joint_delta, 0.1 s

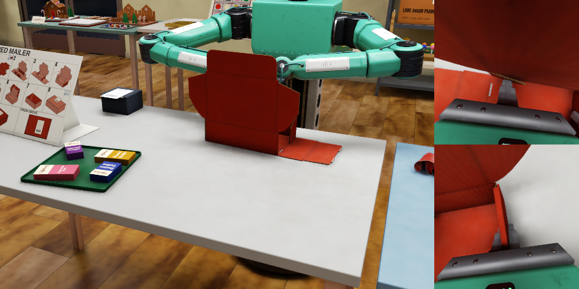R joints 78 36 -91 115 52 -84 85, 584 -119 22, 44 -3 -90, -7 -100 0, 9. L joints 86 31 -94 103 60 -77 73, 650 86 56, 44 -2 -90, -6 -100 0, 0. Torso joints 544. Base. Camera 1884 458 567, -84 -37 -39, -41 91 0

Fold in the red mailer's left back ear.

R500501498504491503499491 L500535503540497497504500
